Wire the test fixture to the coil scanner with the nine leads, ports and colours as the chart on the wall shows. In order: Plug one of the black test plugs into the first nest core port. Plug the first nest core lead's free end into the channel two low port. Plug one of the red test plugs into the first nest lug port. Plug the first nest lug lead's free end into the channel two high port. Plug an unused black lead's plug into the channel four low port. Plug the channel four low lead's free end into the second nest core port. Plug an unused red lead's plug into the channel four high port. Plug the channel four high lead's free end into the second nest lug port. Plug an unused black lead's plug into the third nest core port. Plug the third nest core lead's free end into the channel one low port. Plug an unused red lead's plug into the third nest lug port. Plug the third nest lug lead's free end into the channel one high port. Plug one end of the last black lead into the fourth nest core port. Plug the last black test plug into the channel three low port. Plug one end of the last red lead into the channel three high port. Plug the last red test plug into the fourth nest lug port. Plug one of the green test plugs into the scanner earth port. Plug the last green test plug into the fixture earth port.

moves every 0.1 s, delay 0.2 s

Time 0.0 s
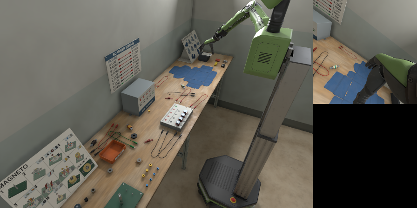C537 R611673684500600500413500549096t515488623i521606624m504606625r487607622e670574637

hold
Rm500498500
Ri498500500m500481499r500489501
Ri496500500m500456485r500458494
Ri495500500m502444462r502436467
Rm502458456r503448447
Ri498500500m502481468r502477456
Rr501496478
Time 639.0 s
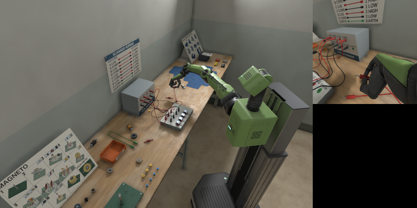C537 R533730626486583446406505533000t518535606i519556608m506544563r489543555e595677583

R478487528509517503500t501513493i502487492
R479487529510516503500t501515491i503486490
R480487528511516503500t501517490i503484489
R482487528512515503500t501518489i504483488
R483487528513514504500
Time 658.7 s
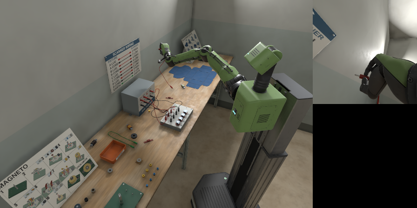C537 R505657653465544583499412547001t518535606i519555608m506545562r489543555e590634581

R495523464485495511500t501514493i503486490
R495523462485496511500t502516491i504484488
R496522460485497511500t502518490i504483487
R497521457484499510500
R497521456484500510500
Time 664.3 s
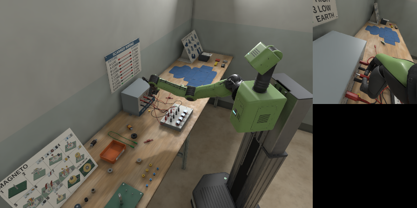C537 R486722581462593499550521584000t518535607i519555609m506545562r489543555e561693546

R497501501500500501500
hold
R497501500
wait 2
R500500500499500499500
R502500499499500498500
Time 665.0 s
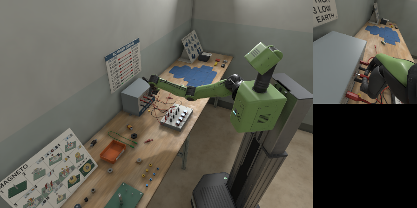C537 R486722581462592500550521584000t518535607i519555609m506545562r489543555e561693546

R501501498
Rt502518489i504482488
R498501499t501514492i503486491
R497501500
R496501501500500501500t500510495i502490494
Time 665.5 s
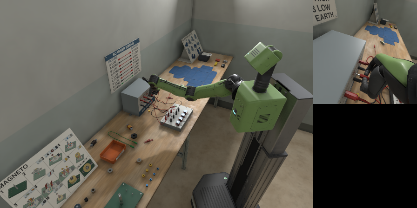C537 R487722580463593499551521584000t518535607i519555609m506545562r489543555e561693546

R496502501t501512494i503488493
R497502501500500501500t501514492i503486491
Rt502516491i504485490
R498501500t502518489i504483488
Rt502519488i504482487
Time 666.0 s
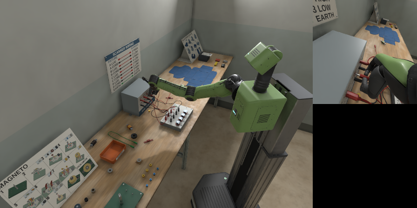C537 R486722581462593499551521584000t518535607i519555609m506545562r489543555e561693546

Rt502520487i504481486
hold
R497501500
hold
hold
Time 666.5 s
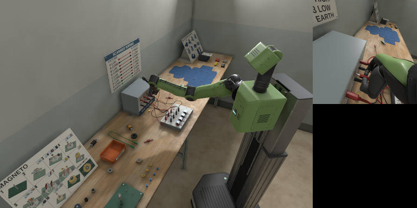C537 R486722581462593499551521584000t518535607i519555609m506545562r489543555e561693546

hold
R500500500500500499500
R502500499499500498500
R501501498
Rt502518489i504482488
R499501499t501514492i503486491
